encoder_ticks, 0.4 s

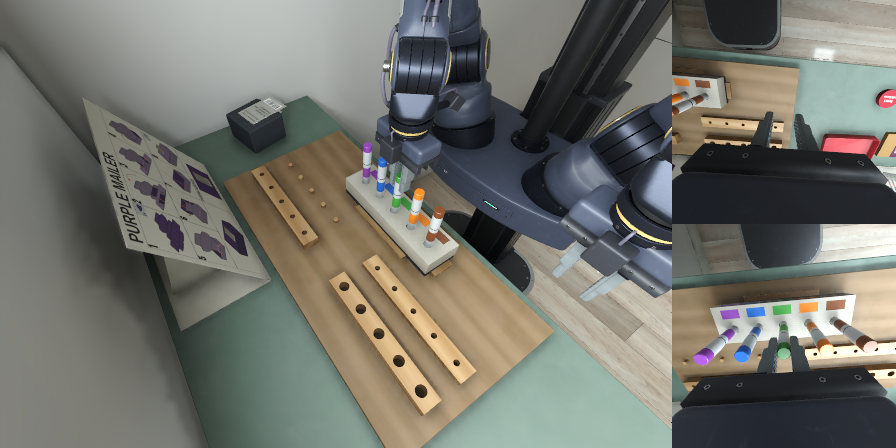R joints -29 28 3 103 -21 61 48, 397 -37 153, 0 0 -100, 6 100 0, 17. L joints -7 5 -6 104 -20 72 4, 388 274 218, 0 0 -100, 6 100 0, 30. Torso joints 467. Camera 742 253 611, -33 -50 -80, -80 59 -4
1717,2369,2087,3219,1808,2748,2594,17,1964,2110,1977,3227,1816,2871,2095,30,467

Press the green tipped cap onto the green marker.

1716,2366,2087,3220,1808,2751,2594,36,1964,2108,1978,3226,1816,2873,2095,30,466
